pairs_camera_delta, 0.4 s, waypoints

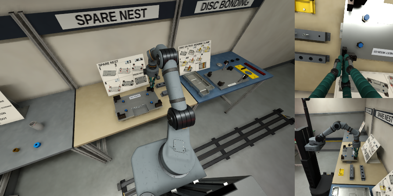R 39 -112 956, 0 62 79, -33 74 -58, 9. Base. Head -17 52. Camera 785, 0 -62 -78

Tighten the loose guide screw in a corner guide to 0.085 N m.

position x=+0 y=+0 z=+0 rotation rx=+0.1 ry=+32.1 rz=+40.9 grip=-9
